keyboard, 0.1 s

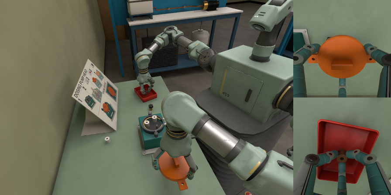R -53 636 914, 0 100 0, -99 0 -14, 22, tips 0 -19 147, 16 9 147, -17 10 147. L 60 498 295, 0 100 0, 66 -1 -75, 106, tips 0 61 147, 53 -30 147, -53 -29 147. Base. Camera 669, -4 60 80, 100 7 0

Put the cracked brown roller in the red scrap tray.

R> z6 thumb 0 -1 0 index 1 1 0 middle -1 0 0 L> x15
